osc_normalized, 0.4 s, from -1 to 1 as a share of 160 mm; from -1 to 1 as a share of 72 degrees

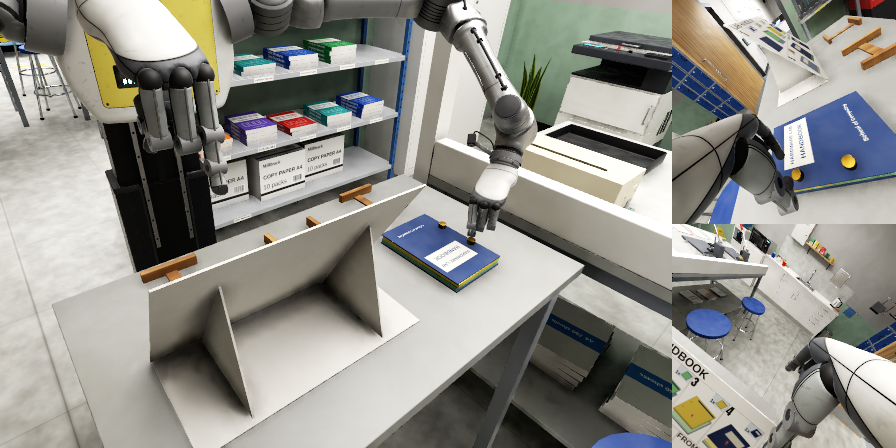R 585 -88 391, 0 0 -100, 98 18 0, 71, tips 9 -10 133, 17 107 136, 7 47 81, -11 43 72. L 515 513 63, 3 0 -100, -43 90 -1, 15, tips 16 -29 122, 17 -73 124, 6 -47 79, -11 -43 71. Base. Camera 969 -181 565, -68 48 -55, 55 83 4

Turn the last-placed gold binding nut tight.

[0.000, 0.000, 0.000, 0.000, 0.000, 0.000, -0.39, 0.000, 0.000, 0.000, 0.000, 0.000, 0.000, 0.000, 0.000, 0.000, 0.000, 0.000, 0.000, 0.205, -0.220, -0.004, 0.000, -0.003, -0.054, 0.72, 0.000, 0.000, 0.000, 0.000, 0.000, 0.000, 0.000, 0.000, 0.000, 0.000, 0.000, 0.000, 0.000, 0.000, 0.051]
